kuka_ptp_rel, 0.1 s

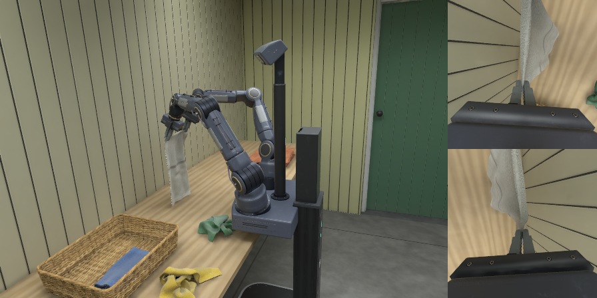R joints 22 28 50 75 -52 71 -62, 590 -222 1208, 45 0 -89, 89 0 45, 4. L joints -35 42 3 60 -35 70 -49, 592 -27 1207, 45 0 -89, -89 0 -45, 4. Torso joints 569. Base. Camera -357 1399 1612, 38 -88 -28, -92 -39 -5

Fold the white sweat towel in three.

R: PTP_REL {A1 0.85, A2 -0.47, A3 -0.14, A4 1.92, A5 0.59, A6 -0.32, A7 0.19}
R: GRIP(2.6)
L: PTP_REL {A1 -0.01, A2 -0.44, A3 0.05, A4 2.33, A5 0.27, A6 -0.85, A7 0.96}
L: GRIP(2.2)
